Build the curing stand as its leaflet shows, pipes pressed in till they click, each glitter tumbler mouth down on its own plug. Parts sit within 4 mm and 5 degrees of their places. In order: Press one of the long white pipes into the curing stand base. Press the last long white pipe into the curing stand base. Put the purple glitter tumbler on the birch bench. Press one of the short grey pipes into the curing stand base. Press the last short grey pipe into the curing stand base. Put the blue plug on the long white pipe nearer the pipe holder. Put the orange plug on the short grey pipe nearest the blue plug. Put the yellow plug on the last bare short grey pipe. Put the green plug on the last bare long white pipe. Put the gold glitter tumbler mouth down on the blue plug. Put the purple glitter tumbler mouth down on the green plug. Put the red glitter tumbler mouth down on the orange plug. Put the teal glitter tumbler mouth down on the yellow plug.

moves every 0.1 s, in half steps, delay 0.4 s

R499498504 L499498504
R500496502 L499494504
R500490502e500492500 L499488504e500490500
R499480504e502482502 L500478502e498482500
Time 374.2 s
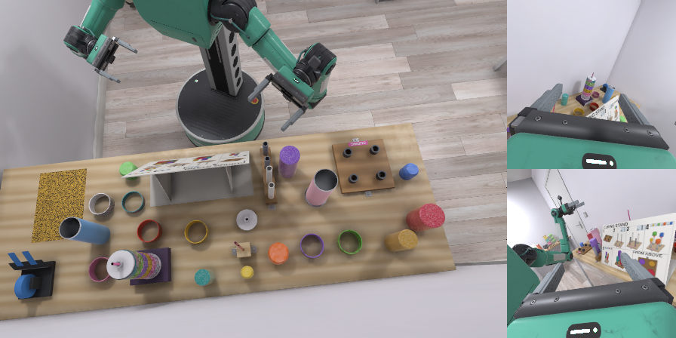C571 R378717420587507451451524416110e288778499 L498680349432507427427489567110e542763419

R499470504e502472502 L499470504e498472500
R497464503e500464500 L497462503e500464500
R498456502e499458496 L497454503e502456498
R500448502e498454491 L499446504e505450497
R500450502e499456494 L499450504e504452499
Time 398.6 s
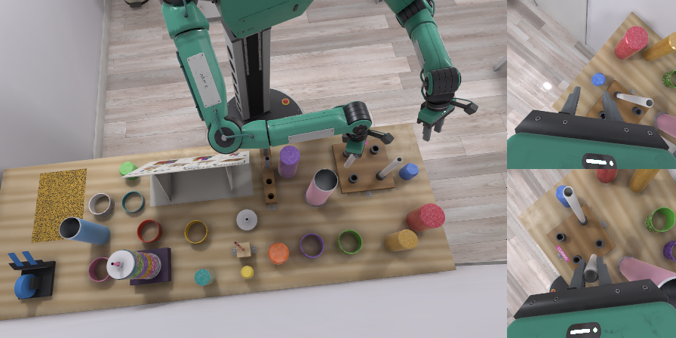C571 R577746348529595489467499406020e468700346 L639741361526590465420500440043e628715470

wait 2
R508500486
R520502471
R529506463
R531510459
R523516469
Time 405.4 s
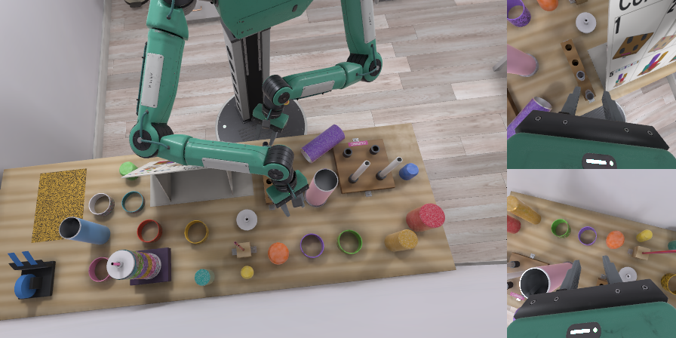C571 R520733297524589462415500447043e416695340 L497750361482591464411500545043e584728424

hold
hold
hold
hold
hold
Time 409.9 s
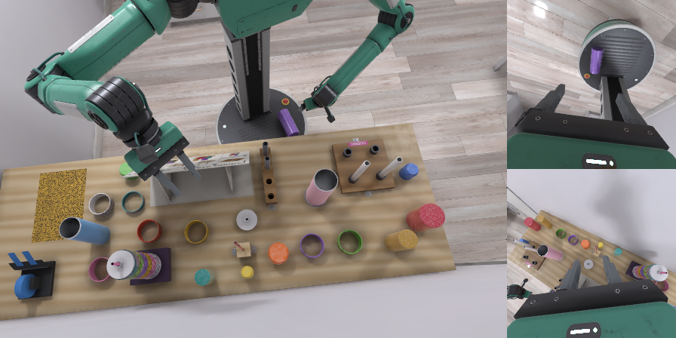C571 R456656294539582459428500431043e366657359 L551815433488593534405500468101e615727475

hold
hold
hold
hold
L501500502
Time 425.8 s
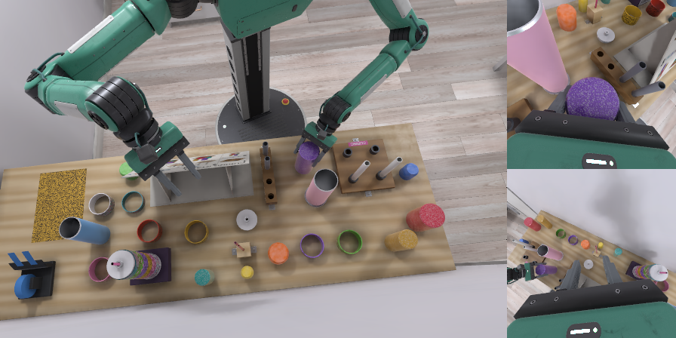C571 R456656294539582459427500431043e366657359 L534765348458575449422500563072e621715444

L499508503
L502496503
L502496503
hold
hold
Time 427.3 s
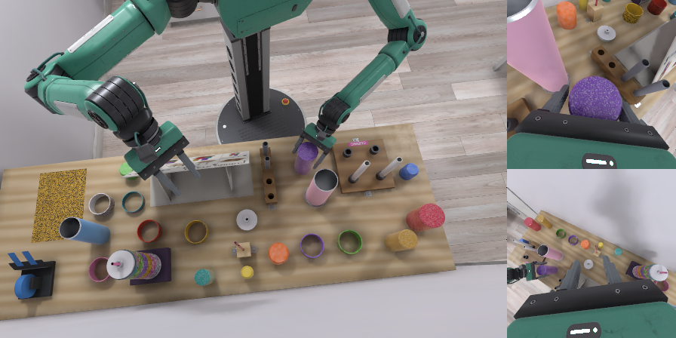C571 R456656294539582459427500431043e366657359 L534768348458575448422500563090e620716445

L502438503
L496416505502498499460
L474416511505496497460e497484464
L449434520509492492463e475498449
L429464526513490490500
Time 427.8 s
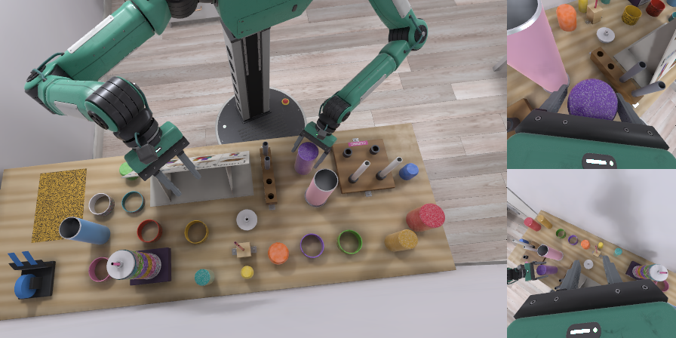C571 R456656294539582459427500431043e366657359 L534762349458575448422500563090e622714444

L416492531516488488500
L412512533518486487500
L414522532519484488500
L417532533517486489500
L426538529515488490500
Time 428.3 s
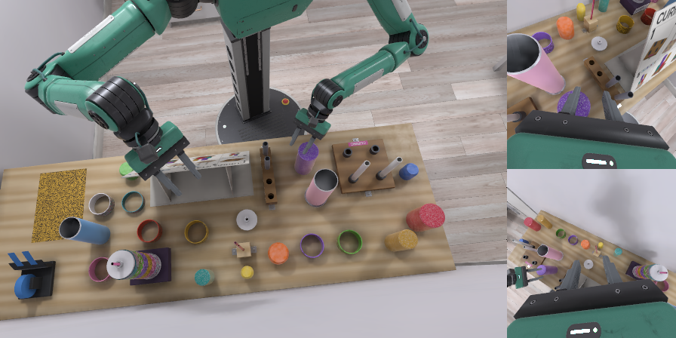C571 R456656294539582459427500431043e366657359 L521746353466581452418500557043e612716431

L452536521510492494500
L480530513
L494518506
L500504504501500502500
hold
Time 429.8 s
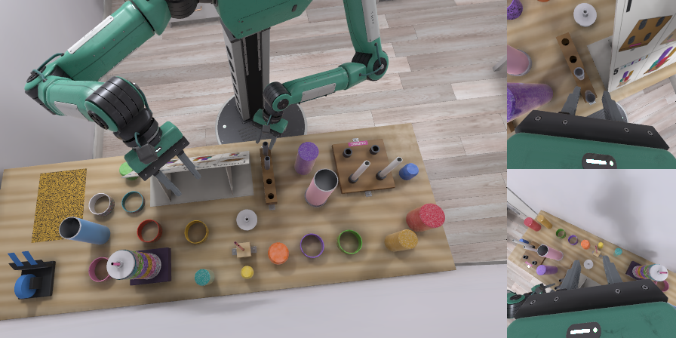C571 R456656294539582459427500431043e366657359 L497762361481591463411500546043e588727425

L501518502
L501506502
hold
hold
L501498502500500500460
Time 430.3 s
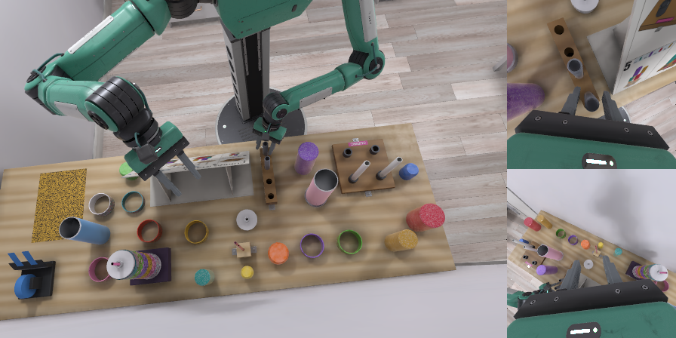C571 R456656294539582459427500431043e366658358 L496775361482591463411500546043e587729428

L501498502500500500460
L499498503500500500463
hold
hold
hold
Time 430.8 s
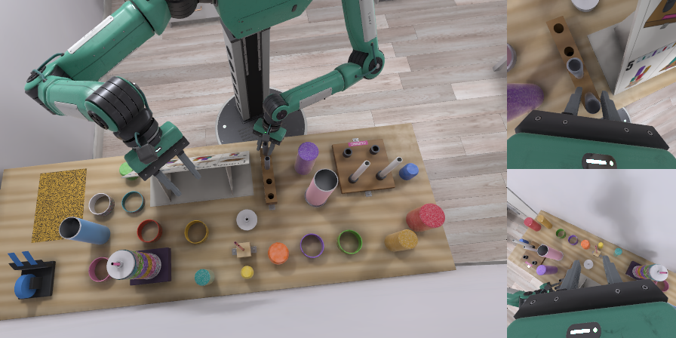C571 R456656294539582459427500431043e366658358 L497776361482591463411500546026e587729428

R506504510500502500500 L502488503
R515514521501506502500 L502472503
R528530537502514503500 L505450504
R543546553505520504500 L509428506500498500500
R553558566508524505500 L526430519500492500500
R554562568508526505500 L555454539500484500500
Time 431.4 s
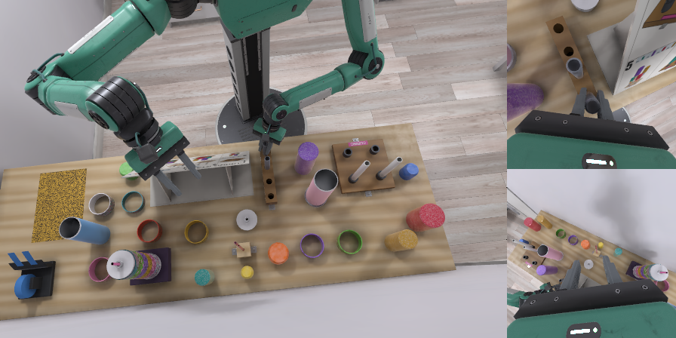C571 R457656295539582458427500432043e366658359 L496776361482591464411500546020e587729428

R554566568508526505500 L579474552500478500500
R551566567508524505500 L588490558500476500500
R550568565507522503500 L591498556500476500500
R548572562507522503500 L593502551500474500500
R544576560507522503500 L593502543500474500500
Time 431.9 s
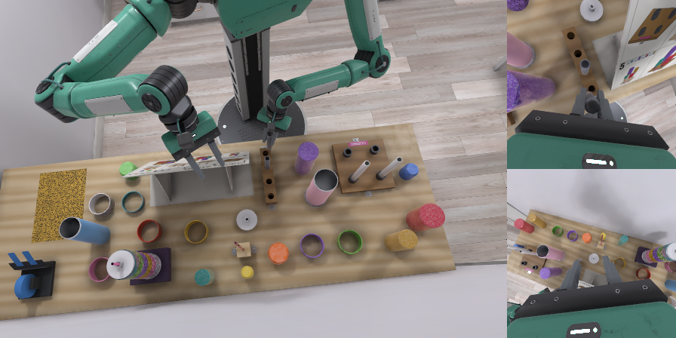C571 R469672310526586456414500449043e374664352 L505760367484591462407500538020e597727432

R543580558507522503500e558546476 L599502537501472497500e563476567
R541582555507520503500e552528477 L601502529502472499500e561470563
R539586551506518501500e549528481 L605500522500472500500e559468565
R536586546506518501500e545526486 L604502513500474500500e553466559
R533590545506516501500e544534491 L605502503500472500500e549462552
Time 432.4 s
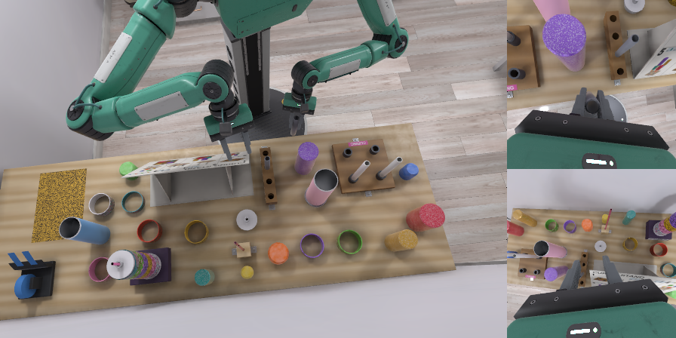C571 R482693327514589457405500469043e389676344 L531760380494591459401499514020e614724452

R529594539506514501500e539550502 L605500494499472498500e543460542
R525598536504512500500e533560512 L605500487499474498500
R520600532504510500500e525558517 L602500479500474500500
R516600525503508501500e518552522 L598500472502474499500
R512600519502506499500e512546523 L597500466501476497500
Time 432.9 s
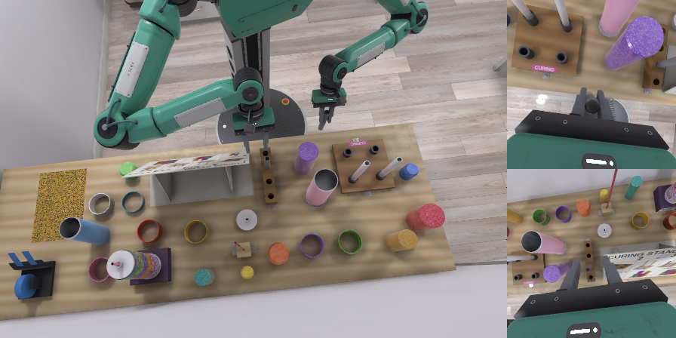C571 R492714339506591459401500485043e400682341 L557760384503591459401499490020e626716466

R508600514502504499500e505542523 L595500464499476498500
R504586510e504534521 L578500470500480500500
R500564507500502500500e501522516 L557498478500486500500
R498536504 L533498489499492498500
R498514501 L512498497499496498500
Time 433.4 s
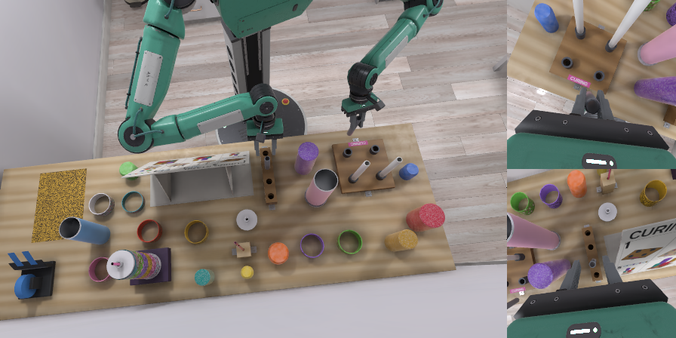C571 R498746347502592462400500494043e406700347 L589761376515591462407500463020e636706472

hold
hold
hold
hold
L496498500
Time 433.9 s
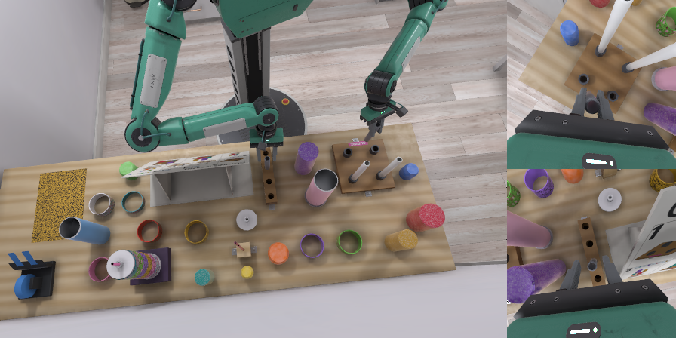C571 R498758348501593462400500496043e407703349 L600761372519591463411500454020e637704472

R497498499
hold
L498498501
hold
hold
L512500493
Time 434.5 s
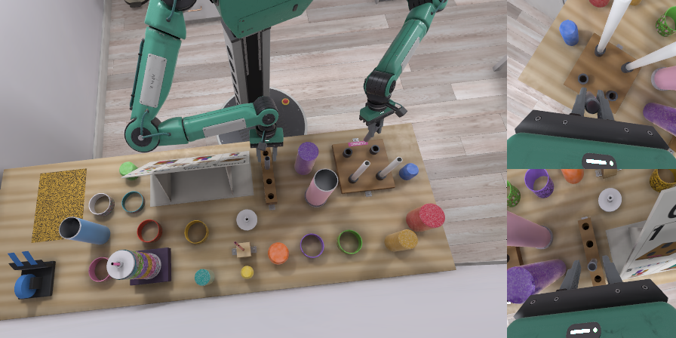C571 R498758347501593462400500496043e406703349 L600761372519591463411500454020e636704472

L529502482
L541506475
L544510473
L532516480
L515520490
L503520498
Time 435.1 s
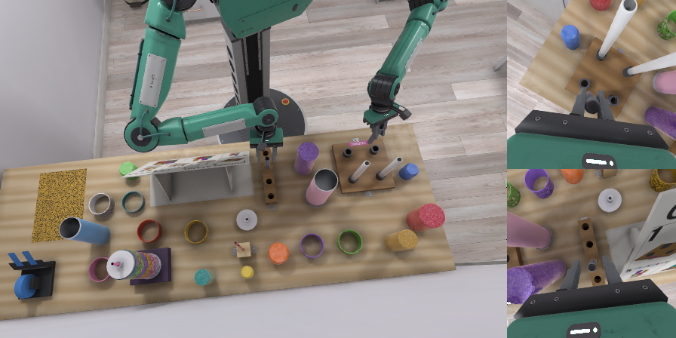C571 R498758347501593462400500496043e406703349 L605762368519591464411500454020e637704471

L500518500
L498514501
L498510501
R498498501
hold
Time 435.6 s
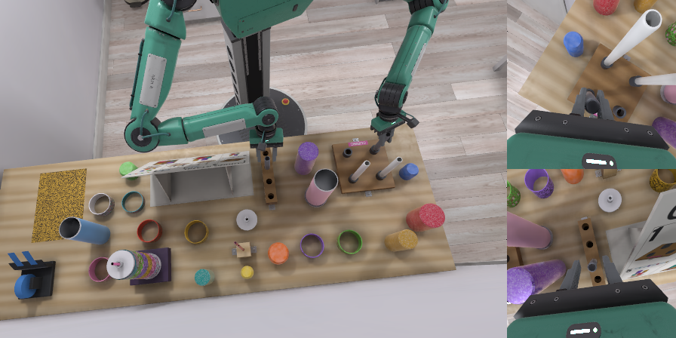C571 R498758347502593462400500496043e406703349 L610768365519591463411500454020e636705470

hold
L499504503
L499512503
L498518501
L498524501
L499526503
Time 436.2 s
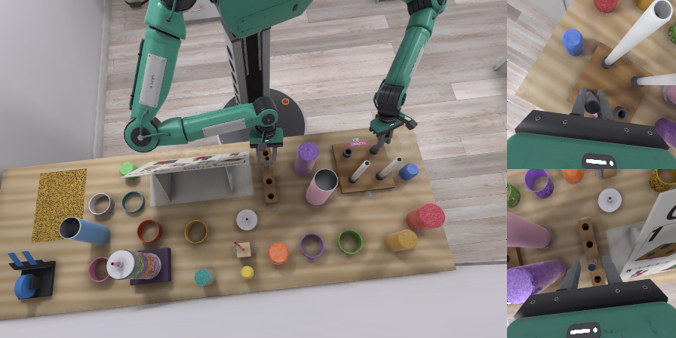C571 R498758347501593462400500496043e406703349 L610769365519591463411500454020e636705470

L498530504
L499538503
L499542503
L499542503
hold
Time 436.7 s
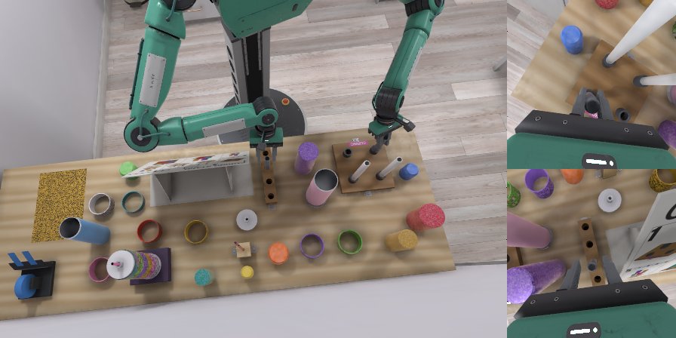C571 R498758347502592462400500496043e406703349 L610773365519591463411500455020e635707470

hold
R504512502 L499520503
R505528504 L499502503
R503544505 L498498501
R500556504
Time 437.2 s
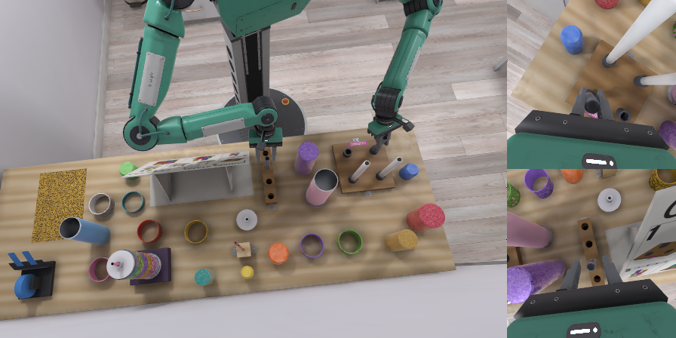C571 R498758348502592462400500496043e406703349 L610773365520591463411501454020e634707469

R499556506
R498548504
R497534502
R498520501
R499508503
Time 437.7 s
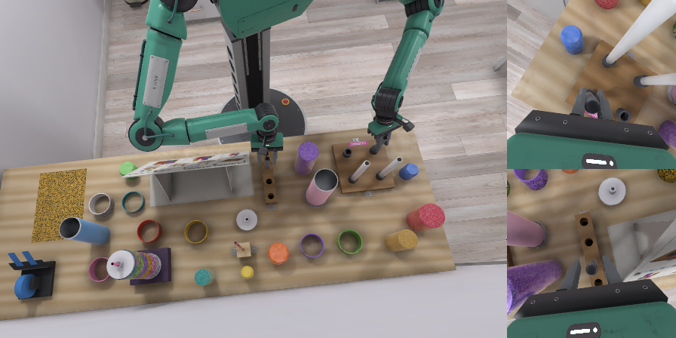C571 R499770348501593462400500496043e407707352 L610773365520591463411501455020e634707470

R498502501
hold
R498500501500500500460 L498498501499500503523
R498500501500500500460
R498498501500500500461
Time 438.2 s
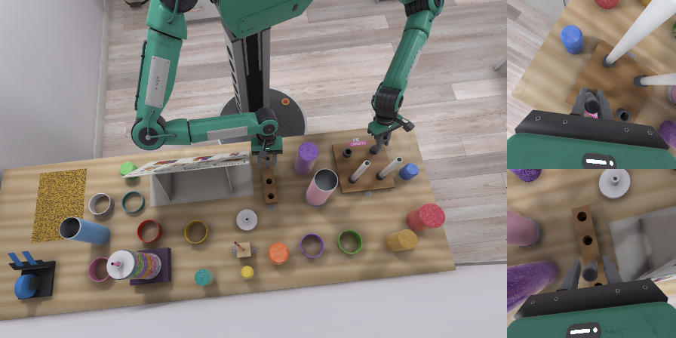C571 R499776348502593462400500496043e407710354 L610773365520591463411501455020e634707470

hold
hold
hold
R499490503 L499490503
R499474503 L499476503
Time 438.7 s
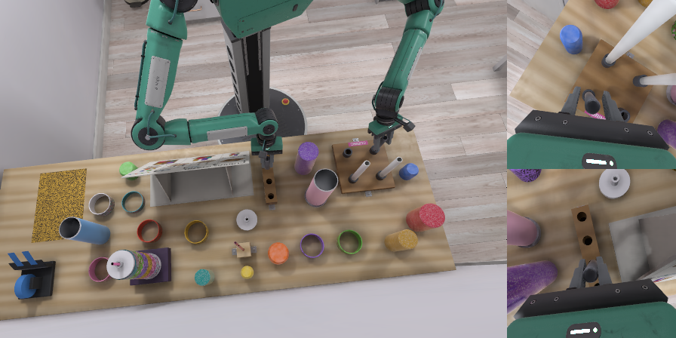C571 R499776348501593462400500496020e407710354 L610773365518591463411500455043e634707470

R500452504e501482483 L498456501
R504430507500498500500 L500436500
R519430523500490500500 L514440489500498500500e515476486
R543452551500480500500 L539466471499496498500e510482478
R563474571500472500500 L560496456496494498500
R569490577500470500500 L567518449496494498500
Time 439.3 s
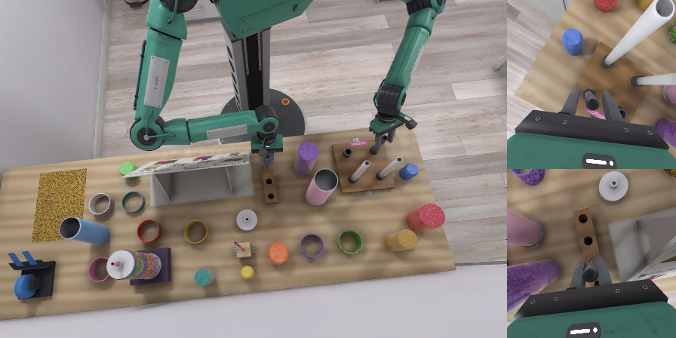C571 R499769348502592462400500495020e407706351 L610766365518591463411499454043e637704470

R573498579500468500500e584510488 L572528446496494498529
R574500574500466500500e592492478 L569532445496492498500
R576500566502466499500e588496486 L567538449496492498500
R579500555502464499500e581502497 L562544452496494498500
R581500544500464500500e575500500 L547544461496496498500
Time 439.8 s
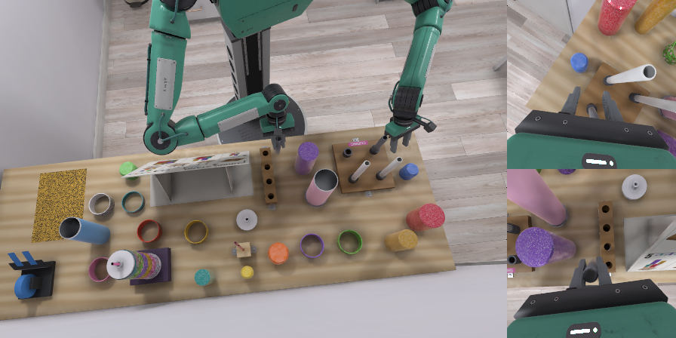C571 R514760365510593464404500473020e425710349 L624763354521590462413500451045e637703463

R583500531502464499500e572492498 L525538480
R582500522502464499500 L507524493
R583498512501464497500 L499510498
R584498499499466498500
R585500489499466498500
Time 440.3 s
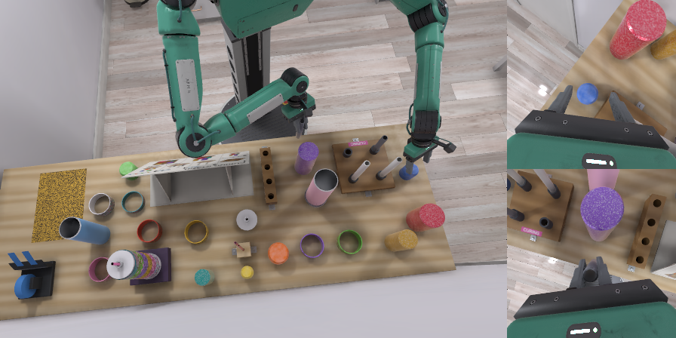C571 R534760379520593468416499445020e444709347 L640773342524589461416500446072e633705455

R585498482502464499500
R584498476502464499500
R571498477501470497500
R550498483501480497500 L497496502
R527498490499488498500
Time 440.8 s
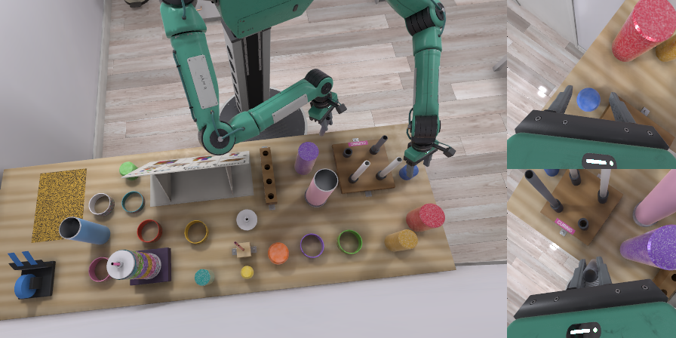C571 R561761380530593478442499418020e464703346 L641777341525589461416500446072e632707454

R510496496
hold
hold
hold
hold
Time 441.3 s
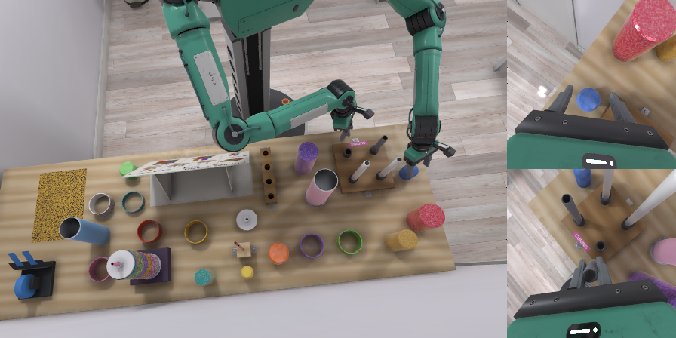C571 R576761376535593485461500408020e471699346 L641777341525589461416500446072e632707454

hold
R494500501 L498496501
hold
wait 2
R508500486e508490497
R520502471
